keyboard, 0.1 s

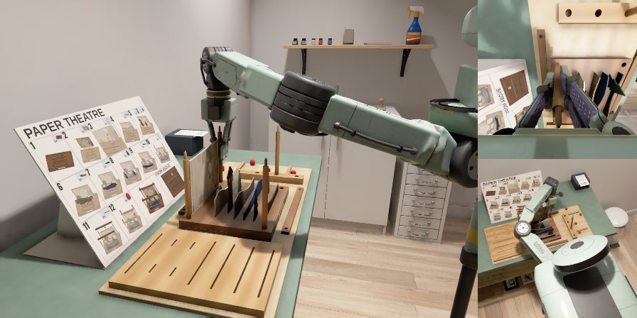R -53 290 953, 0 100 0, 96 0 -27, 9. Base. Camera 1229, 0 31 95, 100 0 0

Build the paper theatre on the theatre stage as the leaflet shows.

> f2 x3
